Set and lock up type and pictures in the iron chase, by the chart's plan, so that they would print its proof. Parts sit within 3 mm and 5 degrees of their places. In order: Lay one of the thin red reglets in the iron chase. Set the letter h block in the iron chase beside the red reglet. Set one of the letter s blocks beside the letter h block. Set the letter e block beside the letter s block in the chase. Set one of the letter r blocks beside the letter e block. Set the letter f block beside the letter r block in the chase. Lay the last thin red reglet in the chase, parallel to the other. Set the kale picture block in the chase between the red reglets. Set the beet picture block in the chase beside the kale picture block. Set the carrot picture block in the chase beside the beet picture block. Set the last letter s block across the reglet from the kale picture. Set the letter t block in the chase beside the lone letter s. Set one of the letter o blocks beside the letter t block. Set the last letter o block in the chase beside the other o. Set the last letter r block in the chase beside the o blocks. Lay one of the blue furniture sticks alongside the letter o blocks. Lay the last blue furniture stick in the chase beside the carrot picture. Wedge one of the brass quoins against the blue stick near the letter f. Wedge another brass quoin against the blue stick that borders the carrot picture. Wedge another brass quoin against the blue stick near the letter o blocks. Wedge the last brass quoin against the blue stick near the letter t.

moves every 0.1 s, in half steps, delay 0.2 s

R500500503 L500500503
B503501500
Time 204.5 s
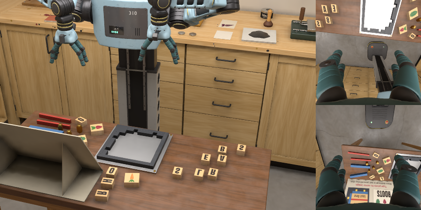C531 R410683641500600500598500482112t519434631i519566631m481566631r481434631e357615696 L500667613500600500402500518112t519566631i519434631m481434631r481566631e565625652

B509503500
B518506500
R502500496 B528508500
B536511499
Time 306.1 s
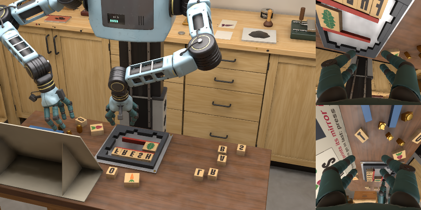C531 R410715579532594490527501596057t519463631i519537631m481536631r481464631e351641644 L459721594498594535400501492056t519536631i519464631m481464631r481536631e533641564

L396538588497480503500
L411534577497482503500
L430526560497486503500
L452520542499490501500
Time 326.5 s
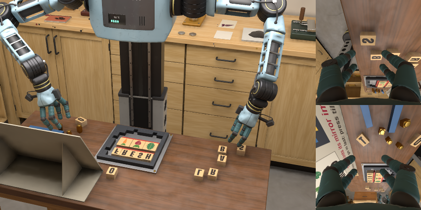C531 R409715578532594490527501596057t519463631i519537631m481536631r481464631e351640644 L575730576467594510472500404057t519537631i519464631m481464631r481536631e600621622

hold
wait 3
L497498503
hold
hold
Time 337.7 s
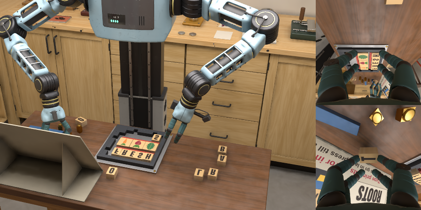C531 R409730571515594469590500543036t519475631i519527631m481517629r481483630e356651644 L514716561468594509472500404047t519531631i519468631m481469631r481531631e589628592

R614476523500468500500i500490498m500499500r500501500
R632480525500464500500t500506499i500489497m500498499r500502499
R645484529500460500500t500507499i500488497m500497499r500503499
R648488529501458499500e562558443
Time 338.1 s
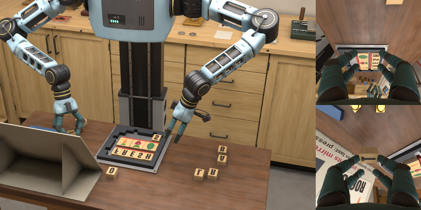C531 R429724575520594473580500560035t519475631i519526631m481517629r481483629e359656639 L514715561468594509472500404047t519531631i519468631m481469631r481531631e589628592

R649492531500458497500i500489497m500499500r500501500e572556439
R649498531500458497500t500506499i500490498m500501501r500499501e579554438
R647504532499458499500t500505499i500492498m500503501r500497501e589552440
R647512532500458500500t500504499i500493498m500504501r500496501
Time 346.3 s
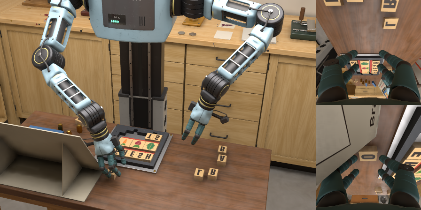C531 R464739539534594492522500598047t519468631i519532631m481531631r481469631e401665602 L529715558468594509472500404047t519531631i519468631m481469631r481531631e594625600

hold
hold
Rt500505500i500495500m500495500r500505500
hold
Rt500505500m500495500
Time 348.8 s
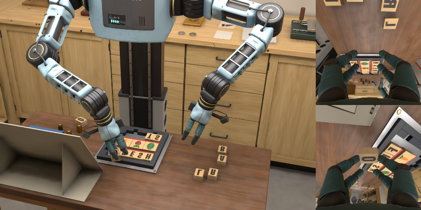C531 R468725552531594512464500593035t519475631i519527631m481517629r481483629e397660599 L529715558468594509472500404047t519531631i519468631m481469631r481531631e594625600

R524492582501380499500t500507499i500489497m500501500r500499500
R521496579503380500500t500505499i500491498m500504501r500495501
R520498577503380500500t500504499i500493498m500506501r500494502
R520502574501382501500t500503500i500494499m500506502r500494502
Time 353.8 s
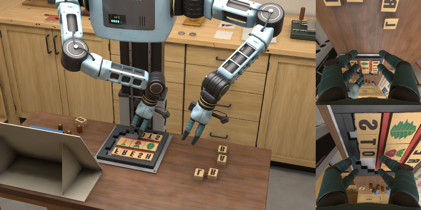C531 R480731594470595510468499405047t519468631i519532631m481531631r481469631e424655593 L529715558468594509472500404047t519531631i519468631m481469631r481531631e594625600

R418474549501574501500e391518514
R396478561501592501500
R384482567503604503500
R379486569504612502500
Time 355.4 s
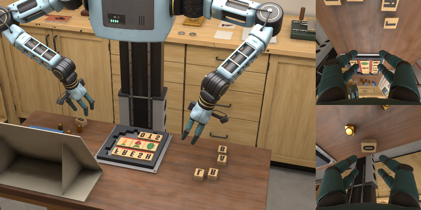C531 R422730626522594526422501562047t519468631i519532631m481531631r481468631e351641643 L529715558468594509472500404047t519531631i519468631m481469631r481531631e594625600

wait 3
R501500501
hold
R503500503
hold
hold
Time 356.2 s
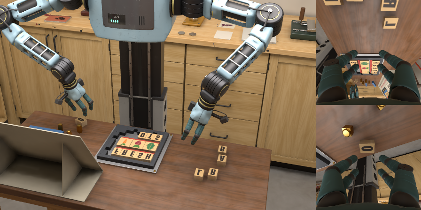C531 R422730626522594526422500563047t519468631i519532631m481531631r481468631e351641643 L529715558468594509472500404047t519531631i519468631m481469631r481531631e594625600

hold
hold
R500518500500498500500
R501534499
R501544499
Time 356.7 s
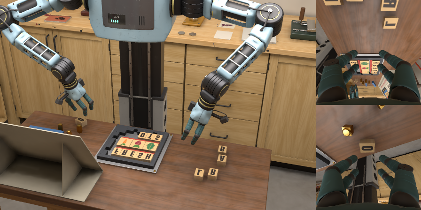C531 R422730626522594526422500563047t519468631i519532631m481531631r481468631e351642643 L529715558468594509472500404047t519531631i519468631m481469631r481531631e594625600

R501542499
R500534500
R501526501
R501516501
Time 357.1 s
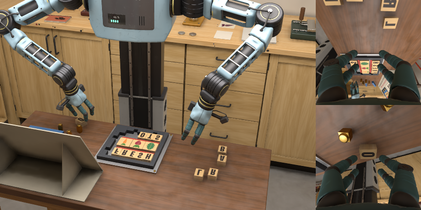C531 R422738625521594527422500562047t519468631i519532631m481531631r481468631e353646641 L529715558468594509472500404047t519531631i519468631m481469631r481531631e594625600

hold
hold
hold
Rt500506500i500495500m500495500r500505500 L509504492m500499500r500501500
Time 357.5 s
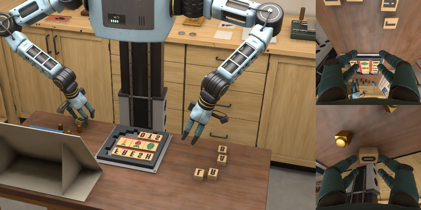C531 R422740625521594527422500562047t519468631i519532631m481531631r481468631e354647641 L529715558468594509472500404047t519531631i519468631m481469631r481531631e594625600

L521512478500502500500
Rt500506500i500495500m500495500r500505500 L538526459
Rt500504500i500495500m500495500r500505500 L553540442
Rt500504499i500494499m500494499r500505499 L560554433500502500500
R500496503t500508498i500488497m500490497r500510497 L563560430499502501500
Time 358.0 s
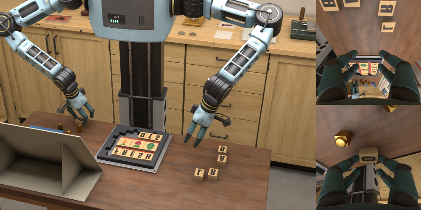C531 R422740625521594527422500562038t519474632i519528632m481526631r481474631e354647641 L534719552468594510471501404047t519531631i519468631m481469631r481531631e592627597

R500474503t500510497i500484495m500487496r500513496 L554556441
R501448501500496500500m500490497r500510497 L541544456
R509430497500488500500t500510497i500485496 L525526477
R522428491500476500500t500508498i500487497m500500501r500500501
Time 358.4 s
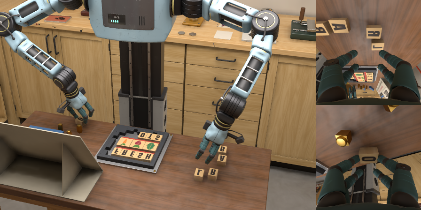C531 R423738625521594527422500562035t519475631i519526631m481515629r481484628e353645642 L543728542467594511470501404047t519531631i519468631m481469631r481531631e588631591

R539444483501456501500t500506499i500490498m500504502r500496502 L503502497499500499500
R558462474501436501500t500505499i500492498m500506502r500494502e539542409 L500500500
R576476462500416500500t500504500i500493499m500506502r500494502e568558377
R589484452500402500500i500494499m500505501r500495501e594558358
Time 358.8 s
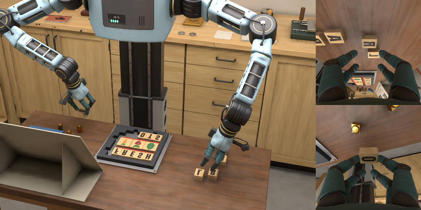C531 R428726623515594531410500544035t519475631i519527631m481515629r481484629e355647635 L545730540467594510470500405047t519531631i519468631m481469631r481531631e587632590

R597488448500392500500t500503499i500495499m500504501r500496501
R601492447500388500500t500503499i500495499m500503500
R601498444500388500500i500496499m500503500r500497500
R603504443500388500500t500505499i500492499m500499500r500501500
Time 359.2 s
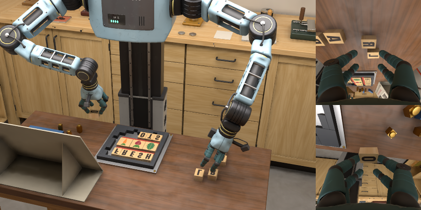C531 R443724614495594534401500485036t519475631i519527631m481520630r481479630e373656611 L545730540467594510470500405047t519531631i519468631m481469631r481531631e587632590

R601512441499390499500t500508498i500488497m500494498r500506498
R601516441499392499500t500510497i500485496m500490497r500509497
R594518445499400499500t500509498m500493498r500507498
R582518451499412499500t500507499i500488497m500498500r500502500
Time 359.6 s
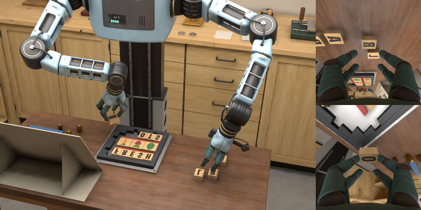C531 R457726605477594526425500434035t519475631i519527631m481518630r481481630e399657596 L545730540467594510470500404047t519531631i519468631m481469631r481531631e587632590

R564516463499432499500t500506499i500490498m500502501r500498501
R543512473497452497500t500505499i500492498m500505501r500495501
R525506485497472497500t500504499i500493498m500505501r500495501
Rt500503499i500494499m500505501r500495501
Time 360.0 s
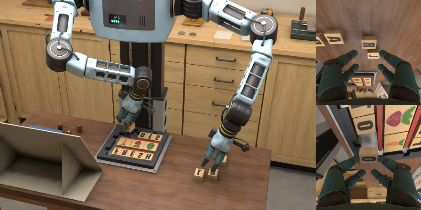C531 R472729596466593512467500405035t519475631i519527631m481516629r481483629e417655592 L545730540467594510470500404047t519531631i519468631m481469631r481531631e587632590

Ri500494499m500504501r500496501
Rt500505499i500491498m500500501r500500501
Rt500508498i500487497m500495499r500505499
Rt500510498i500484496m500492498r500508498
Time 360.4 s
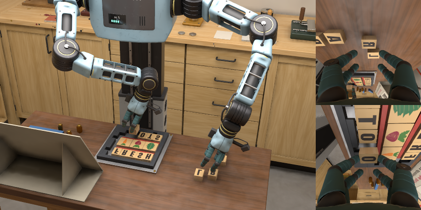C531 R473729595467594509473500404036t519475631i519527631m481520630r481479630e418654592 L545730540467594510470500404047t519531631i519468631m481469631r481531631e587632590

R498506504500500497500t500509498i500486497m500494498r500506498
R498514507499500493500t500507498i500488497m500499499r500501499
R498524507499500493500t500505499i500491498m500503501r500497501
R497530506t500504499i500492498m500505501r500495501
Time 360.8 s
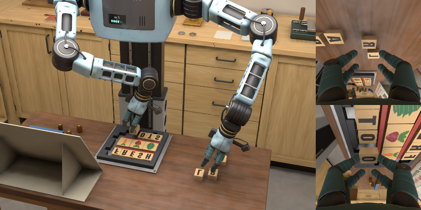C531 R473730595468594509473500404035t519476631i519527631m481514628r481485628e418655592 L545730540467594510470500404047t519531631i519468631m481469631r481531631e587632590

R497530503i500494499m500506502r500494502
R500522500t500503499
R504514502t500505499i500492498m500501500r500499500
R506506500t500506499i500489498m500498499r500503499
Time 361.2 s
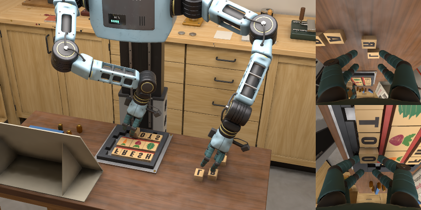C531 R473735596470595509473500404036t519475631i519527631m481519630r481480630e418657593 L545730540467594510470500404047t519531631i519468631m481469631r481531631e587632590

R504502502t500508499i500487497m500495499r500505499
Rm500495499r500505499
Rt500508498i500488497m500497499r500503499
Rt500506499i500490498m500501500r500499500
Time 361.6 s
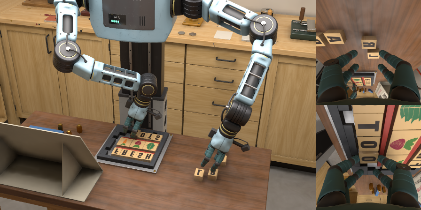C531 R474736596470595509473500404035t519475631i519527631m481517629r481483629e419657593 L545730540467594510470500404047t519531631i519468631m481469631r481531631e587632590

Rt500505499i500492498m500504501r500496501
Rt500504499i500494498m500505501r500495501
Rt500503499i500494499m500505501r500495501
Ri500495499r500496501
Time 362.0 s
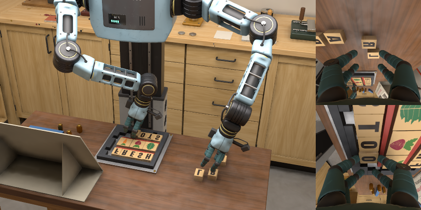C531 R474736596470595508473500404036t519475631i519527631m481518630r481481630e419657593 L545730540467594510470500404047t519531631i519468631m481469631r481531631e587632590

Rt500504499i500493499m500501500r500499500
Rt500507498i500489497m500496499r500504499
Rt500509498i500486496m500493498r500508498
Ri500485496m500493498
Rt500508498i500487497m500496499r500504499
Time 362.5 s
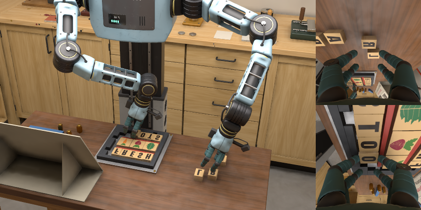C531 R474736596470595509473500404035t519475631i519527631m481519630r481480630e419657593 L545730540467594510470500404047t519531631i519468631m481469631r481531631e587632590

Rt500507498i500489497m500500501r500499500
Rt500505499i500491498m500504501r500496501
Rt500504499i500494499m500503501r500497501 L497500503
Rt500501500i500498500m500500499r500501500 L497516503
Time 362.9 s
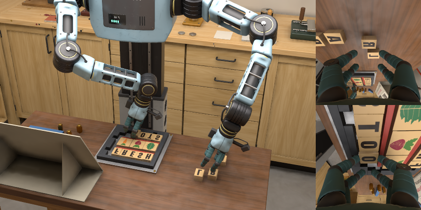C531 R474736596470595509473500404035t519475631i519527631m481515629r481484629e419657593 L545730540467594510470500404047t519531631i519468631m481469631r481531631e587632590

Rt500499500i500501500r500501499 L494532503
Rt500497500i500503500m500501500r500499500 L494542503
R497498503t500495500i500505500m500504500r500496500 L494540503
R497486503t500494500i500506500m500512502r500489502 L496534501
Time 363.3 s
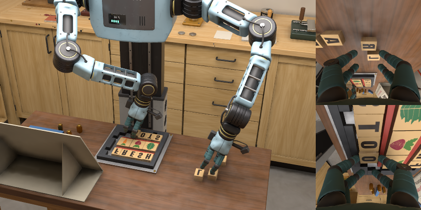C531 R474736596470595508473500404039t519473631i519529631m481515628r481484629e419657593 L544734540467594511470500405047t519531631i519468631m481469631r481531631e586634589

R494474503t500497500i500502500m500512502r500488502 L497526503
R484462504500500497500i500499500m500510502r500490502 L497514503
R467462506499500496500m500506501r500494501e455488493
R440466509497502494500m500504501 L497500503
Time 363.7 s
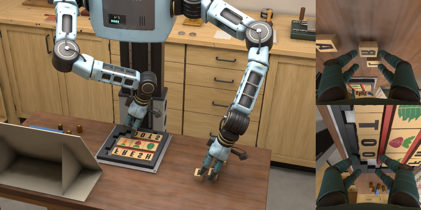C531 R473732596471595508473500404047t519469631i519532631m481528631r481472631e417656592 L544740540467594511470500405047t519531631i519468631m481469631r481531631e584637587

R413474512497500491500r500498500
R385480514497500491500
R365482516498500489500
R354486519496500487500
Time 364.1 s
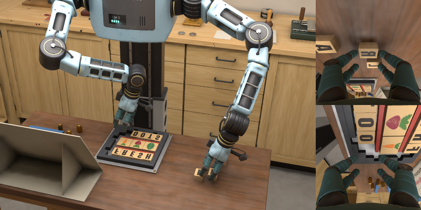C531 R459727597476597506473500404046t519469631i519531631m481530631r481469631e401652592 L544740540467594510470500404047t519531631i519468631m481469631r481531631e584637587

R349488520498500486500
R349494523498500486500
R349498523496502487500
R351504521496502487500
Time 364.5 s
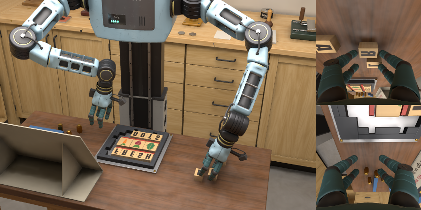C531 R437726599484599505473500404046t519469631i519531631m481530631r481469631e375644601 L544740540467594510470500404047t519531631i519468631m481469631r481531631e584637587

R351510521496500487500
R352516520496500487500
R355520520496500487500
R368520519496500487500
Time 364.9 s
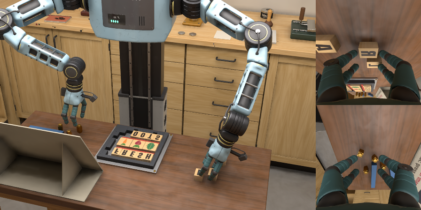C531 R409728602493600502473500404046t519469631i519531631m481531631r481469631e354634624 L544740540467594510470500404047t519531631i519468631m481469631r481532631e584637587

R382520517496500490500
R409516514496500493500
R435512509
R462506506499500499500
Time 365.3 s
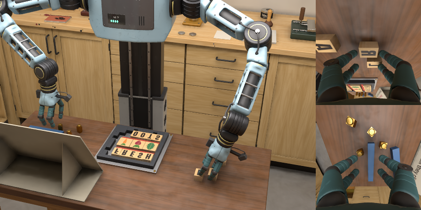C531 R390731605500600500473500404046t519469631i519531631m481531631r481469631e348628644 L544740540467594510470500404047t519531631i519468631m481469631r481532631e584637587

hold
hold
hold
hold
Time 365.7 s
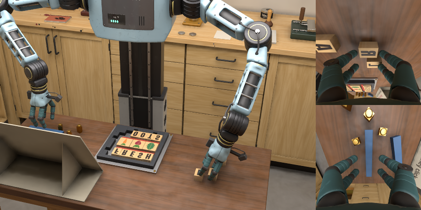C531 R387732605500600500473500404046t519469631i519531631m481531631r481469631e347627648 L544740540467594510470500404047t519531631i519468631m481469631r481532631e583637587

hold
hold
R503500503 L501500501
hold
hold
R501500501 L501498501
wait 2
Lt500495500i500506500m500505500r500495500
hold
Lt500494500m500505500r500495500
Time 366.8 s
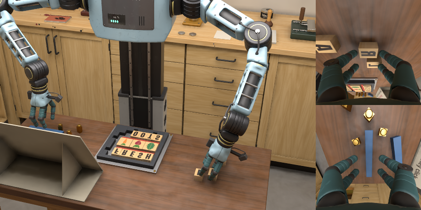C531 R387732605500600500473500404046t519469631i519531631m481531631r481469631e347627648 L544740540467594510470500404045t519530631i519469631m481469631r481531631e583637587

Lt500496500i500505500m500505500r500495500
Lt500496499i500507499m500505499r500495499
Lt500493497i500513496m500510497r500490497
Lt500490497i500517495m500513496r500487496
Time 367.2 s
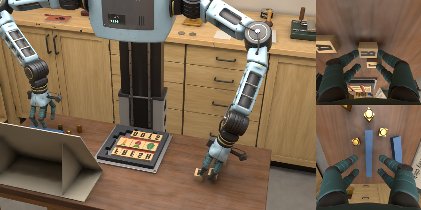C531 R387732605500600500473500404046t519469631i519531631m481531631r481469631e347627648 L544740540467594510470500404037t519526632i519473632m481475631r481526631e584637587

Li500515495m500510497r500490497
Lt500489497i500517495m500508498r500492498
Li500516496m500503500r500497500
Lt500491498i500513496m500499500r500501500
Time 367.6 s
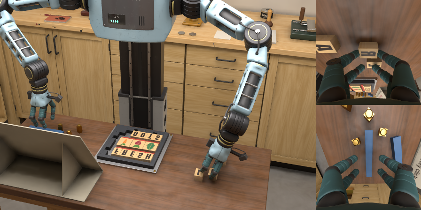C531 R387732605500600500473500404046t519469631i519531631m481531631r481469631e347627648 L544740540467594510470500404035t519525631i519474631m481487628r481513628e584637587

Lt500493498i500511497m500496501r500505501
L501484501t500494499i500509498m500494502r500507502
L501458501t500495500i500508499m500494502r500506502
L493436507t500494499i500510498m500497501r500503501e522462515
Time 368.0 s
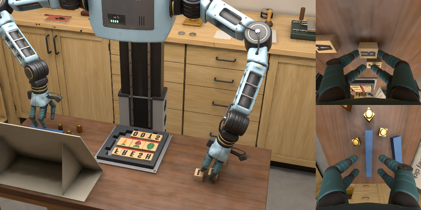C531 R387732605500600500473500404046t519469631i519531631m481531631r481469631e347627648 L544739540467594510470500404036t519525631i519474631m481484629r481517629e584636587

L481424518t500493499i500512497m500501500r500499500
L459432532500498500500i500511498m500501500r500499500
L437452550t500494499i500510498m500500499
L413470568t500495499i500509498m500498500r500501500
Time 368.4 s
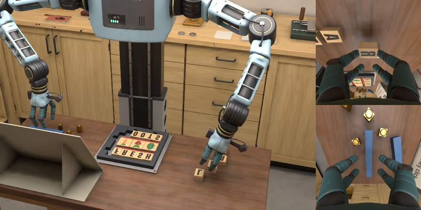C531 R387732605500600500473500404046t519469631i519531631m481531631r481469631e347627648 L540727543468594509471500404036t519525631i519474631m481483629r481518629e588630591

L391478582t500496499i500507498m500497501r500503501
L376482593m500496501r500504501
L369484600r500502500
L368490601t500495499i500509498m500501500r500499500
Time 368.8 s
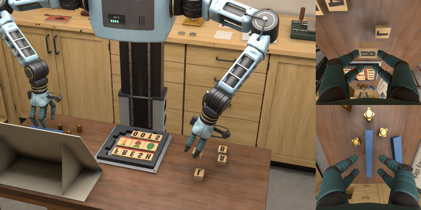C531 R387732605500600500473500404046t519469631i519531631m481531631r481469631e347627648 L522724556468594509471500404036t519525631i519473631m481480630r481520630e589629592

L369496603501498501500t500493498i500512497m500504499r500496499e459522453
L369502600t500492498i500514496m500506498r500494498e445532444
L369508600i500513497r500496499e430544439
L369512600i500512497m500502499r500498499e419558442
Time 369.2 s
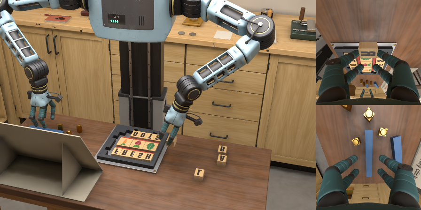C531 R387732605500600500473500404046t519469631i519531631m481531631r481469631e347627647 L502723570468594509472500404035t519525631i519474631m481483629r481517629e583633585

L369518603500498503500t500494499i500511498m500499501r500501501e401570447
L376520596i500510498m500497501r500503501e395574458
L388522588t500495499i500509498m500497501e399572471
L410518570t500495499i500508498m500497501r500504501e411560484
